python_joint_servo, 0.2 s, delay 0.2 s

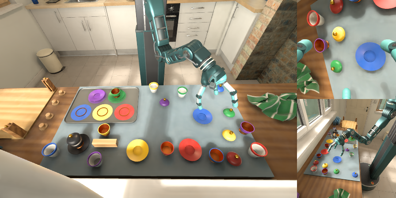R joints -25 23 104 17 -61 165, 567 279 175, 36 31 -88, -66 -58 -47, 131, tips 0 -74 152, 64 37 152, -64 37 153. Torso joints 701. Base. Camera 947 -1 628, -66 -3 -75, -1 100 -4
arm.servo_j([-0.435, 0.399, 1.820, 0.303, -1.065, 2.880])
arm.gripper.move(0.131)
arm.move_thumb(0.000, -0.074, 0.152)
arm.move_index(0.064, 0.037, 0.152)
arm.move_middle(-0.064, 0.037, 0.153)
torso.move(0.701)
base.move(0.000, 0.000, 0.000)

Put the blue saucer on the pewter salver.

arm.servo_j([-0.435, 0.407, 1.829, 0.300, -1.081, 2.886])
arm.gripper.move(0.132)
arm.move_thumb(0.000, -0.075, 0.152)
arm.move_middle(-0.064, 0.037, 0.152)
torso.move(0.657)
